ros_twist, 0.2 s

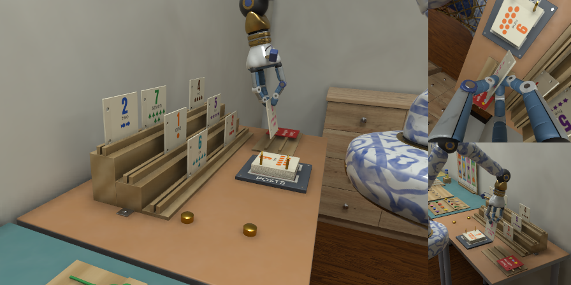R 434 -118 155, -26 0 -97, 97 0 -26, 0, tips 0 -10 147, 6 4 146, -6 4 146. Base. Camera 277 701 301, 34 -89 -31, -93 -37 5

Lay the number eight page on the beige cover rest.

twist: {linear: {x: -0.061, y: -0.218, z: -0.095}, angular: {x: 0.01, y: 0.23, z: 0.00}}
gripper: {position: 0.000}
thumb: {thumb_x: 0.000, thumb_y: 0.000, thumb_z: 0.000}
index: {index_x: 0.000, index_y: 0.000, index_z: 0.000}
middle: {middle_x: 0.007, middle_y: 0.005, middle_z: -0.004}
cmd_vel: {linear: {x: 0.000, y: 0.000}, angular: {z: 0.00}}
